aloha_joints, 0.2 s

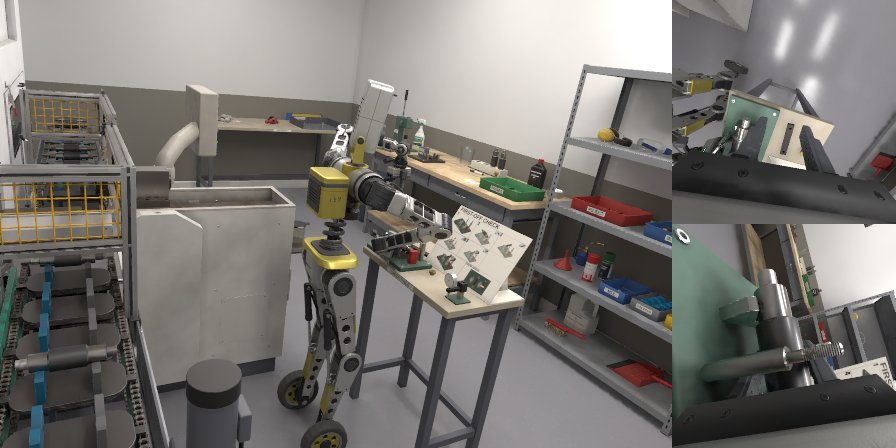R joints 69 5 -135 113 -29 -90 -143, 353 75 69, 83 52 -21, 24 2 97, 52. L joints 129 58 -124 109 -72 84 -36, 412 285 251, 0 0 -100, 98 19 0, 46. Torso joints 482. Base. Camera -808 -1735 862, 39 86 -33, 92 -38 12
[2.248, 1.021, -2.168, 1.894, -1.249, 1.469, -0.629, 0.42, 1.211, 0.084, -2.363, 1.980, -0.509, -1.568, -2.501, 0.47, 0.482, 0.000, 0.000, 0.000]

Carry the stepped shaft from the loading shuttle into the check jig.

[2.164, 0.963, -2.160, 1.879, -1.262, 1.374, -0.594, 0.42, 1.209, 0.088, -2.359, 1.976, -0.505, -1.555, -2.493, 0.60, 0.482, 0.000, 0.000, 0.000]
